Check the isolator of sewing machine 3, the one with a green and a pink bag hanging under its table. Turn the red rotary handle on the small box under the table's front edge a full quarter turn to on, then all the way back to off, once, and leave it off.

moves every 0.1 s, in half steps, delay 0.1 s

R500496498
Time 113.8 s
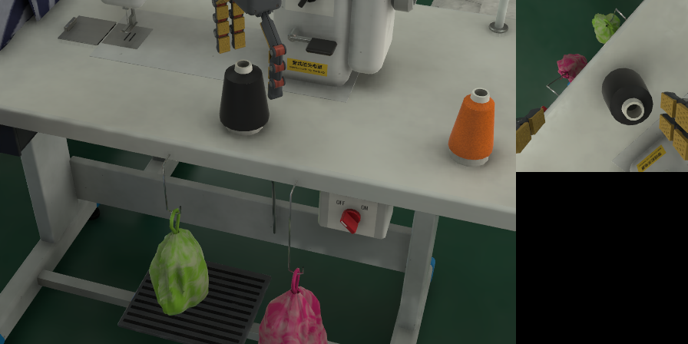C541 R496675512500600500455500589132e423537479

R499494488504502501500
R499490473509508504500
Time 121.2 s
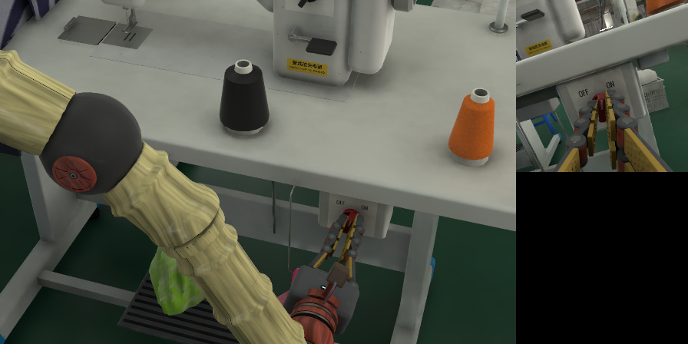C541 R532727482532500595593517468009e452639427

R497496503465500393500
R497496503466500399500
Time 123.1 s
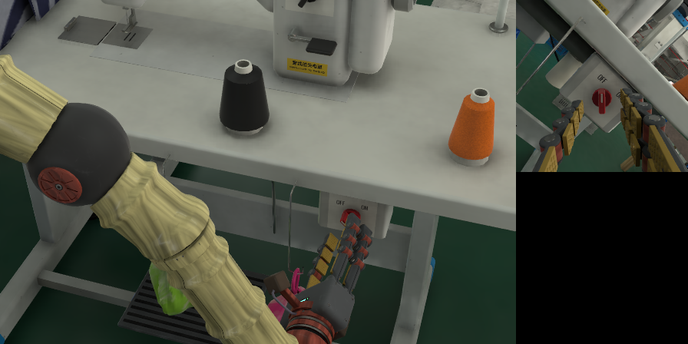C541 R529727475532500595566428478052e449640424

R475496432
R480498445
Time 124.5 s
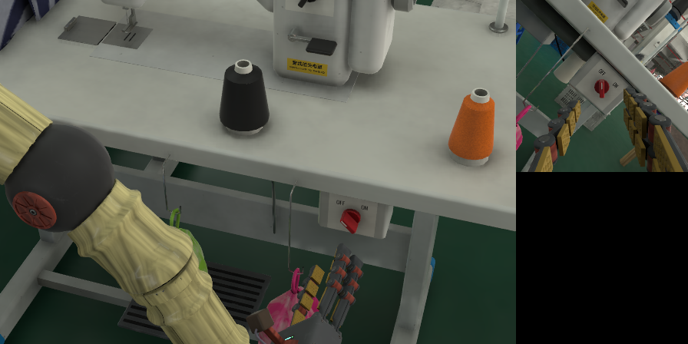C541 R524727460532500595566428478055e446639413

hold
hold
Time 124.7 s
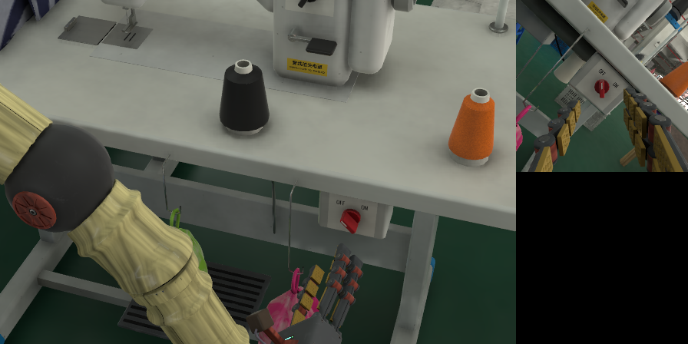C541 R524727460532500595566428478055e446639413

hold
hold
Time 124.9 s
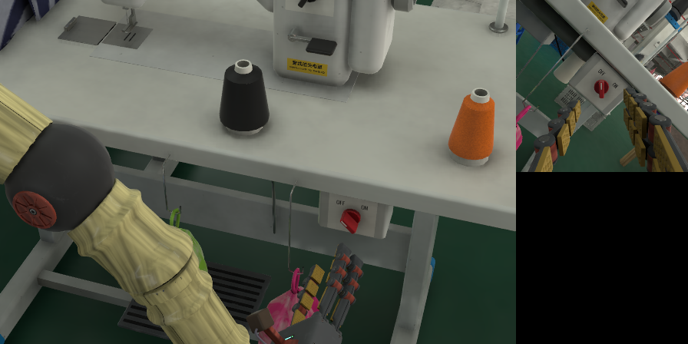C541 R524727460532500595566428478055e446639413

hold
hold
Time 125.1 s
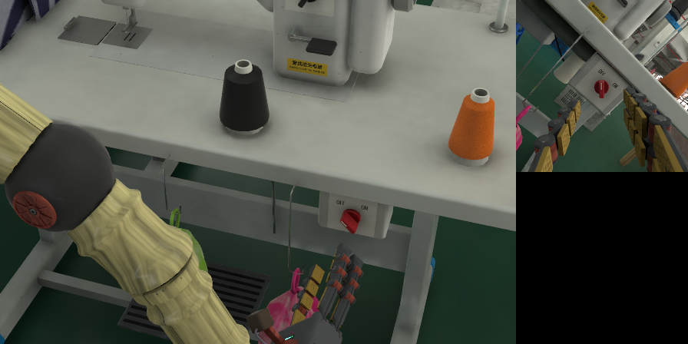C541 R524727460532500595566428478055e446639413

hold
hold
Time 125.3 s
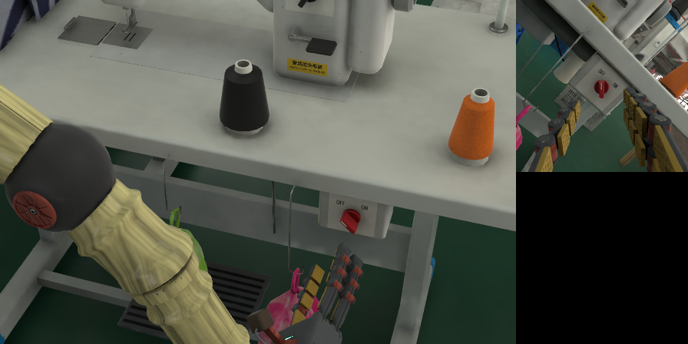C541 R524727460532500595566428478055e446639413

hold
hold
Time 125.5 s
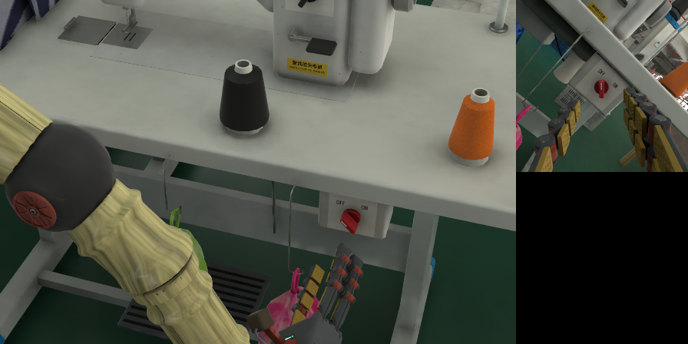C541 R524727460532500595566428478055e446639413

done
